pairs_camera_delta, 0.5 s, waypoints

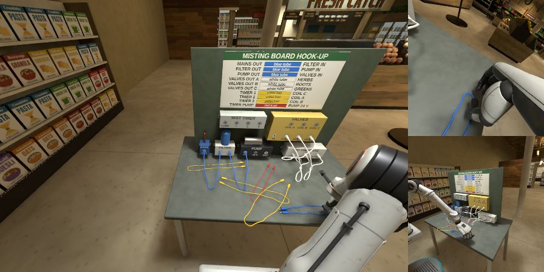R 680 385 782, 0 72 70, 100 1 0, 11, tips 24 43 154, 25 90 156, 9 61 105, -14 57 94, -31 55 85. Base. Camera 1584, 0 -81 -59

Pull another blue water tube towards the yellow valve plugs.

position x=+13 y=+17 z=+28 rotation rx=+0.1 ry=+0.1 rz=-0.2 grip=-1 thumb thumb_x=-1 thumb_y=+1 thumb_z=+0 index index_x=+0 index_y=-1 index_z=+0 middle middle_x=+0 middle_y=+0 middle_z=+0 ring ring_x=+0 ring_y=+0 ring_z=+0 little little_x=+0 little_y=+0 little_z=+0 | base forward=+0 left=+0 turn_left=+0.0
